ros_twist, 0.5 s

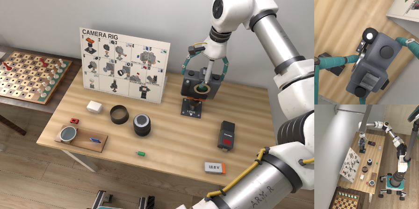R 608 -341 228, -3 2 -100, 100 -9 -3, 113, tips 0 -24 195, 75 32 201, -76 31 201. Base. Camera 146 -202 767, 53 4 -85, 11 -99 2

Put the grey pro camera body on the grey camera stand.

twist: {linear: {x: 0.001, y: -0.001, z: 0.023}, angular: {x: 0.00, y: 0.00, z: 0.00}}
gripper: {position: 0.126}
thumb: {thumb_x: 0.000, thumb_y: -0.028, thumb_z: 0.006}
index: {index_x: 0.044, index_y: 0.024, index_z: -0.005}
middle: {middle_x: -0.045, middle_y: 0.025, middle_z: -0.005}
cmd_vel: {linear: {x: -0.001, y: 0.000}, angular: {z: 0.000}}
